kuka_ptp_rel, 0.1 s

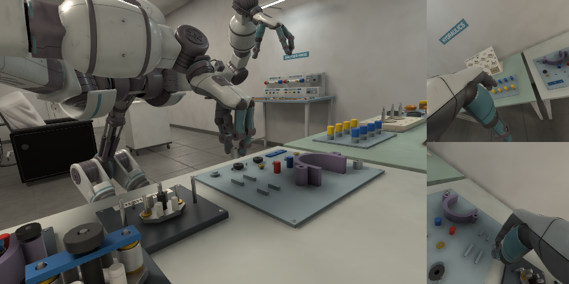R joints 143 57 -106 128 -119 83 -89, 671 -201 100, 1 0 -100, 96 -27 1, 6, tips 22 40 153, 24 76 155, 9 56 79. L joints 123 79 -43 125 90 -102 44, 539 380 347, 0 0 -100, -100 0 0, 119, tips 22 14 152, 30 -130 154, 6 -130 154. Torso joints 334. Camera 940 -677 241, -55 80 -23, 83 55 -7

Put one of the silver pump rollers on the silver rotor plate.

R: PTP_REL {A1 0.76, A2 3.68, A3 -0.31, A4 1.18, A5 -0.11, A6 -0.02, A7 -2.12}
R: GRIP(0.0)
